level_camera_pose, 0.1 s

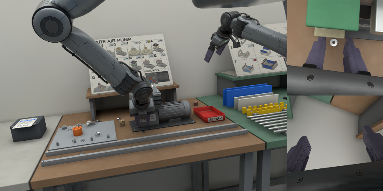R 346 133 1237, -23 79 56, -75 23 -62, 94. L -36 352 955, -5 81 58, 100 0 9, 33. Base. Camera 1268, -2 24 97, 100 9 0
R586533559477579556425523438094 L491588489495581558600500509033 B500500500

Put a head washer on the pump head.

R587533559 L491593491489582556598500519033
